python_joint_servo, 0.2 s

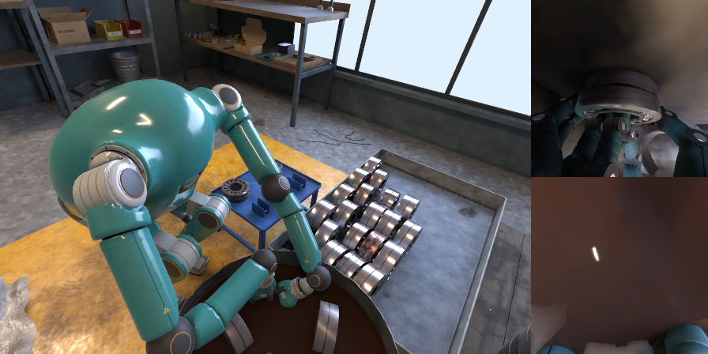R joints 75 42 -61 105 41 -85 19, 440 -83 225, 1 1 -100, 56 83 2, 3, tips 0 -11 145, 12 10 146, -12 10 147. L joints 101 6 -77 21 -71 82 -38, 440 -83 212, -65 -27 -71, 40 -92 -2, 91, tips 0 53 145, 12 -56 147, -12 -54 147. Torso joints 68. Base. Camera 575 -547 1114, -24 76 -60, 94 34 5
right.servo_j([1.309, 0.733, -1.069, 1.825, 0.714, -1.476, 0.325])
right.gripper.move(0.003)
right.move_thumb(0.000, -0.011, 0.145)
right.move_index(0.012, 0.010, 0.146)
right.move_middle(-0.012, 0.010, 0.147)
left.servo_j([1.757, 0.096, -1.347, 0.363, -1.239, 1.425, -0.664])
left.gripper.move(0.091)
left.move_thumb(0.000, 0.053, 0.145)
left.move_index(0.012, -0.056, 0.147)
left.move_middle(-0.012, -0.054, 0.147)
torso.move(0.068)
base.move(0.000, 0.000, 0.000)

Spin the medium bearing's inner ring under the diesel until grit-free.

right.servo_j([1.328, 0.737, -1.106, 1.799, 0.727, -1.448, 0.222])
right.gripper.move(0.028)
right.move_thumb(0.000, -0.024, 0.149)
right.move_index(0.012, 0.016, 0.148)
right.move_middle(-0.012, 0.027, 0.151)
left.servo_j([1.760, 0.106, -1.346, 0.385, -1.234, 1.426, -0.652])
left.gripper.move(0.077)
left.move_thumb(0.000, 0.005, 0.134)
left.move_index(0.012, -0.013, 0.141)
left.move_middle(-0.012, -0.013, 0.141)
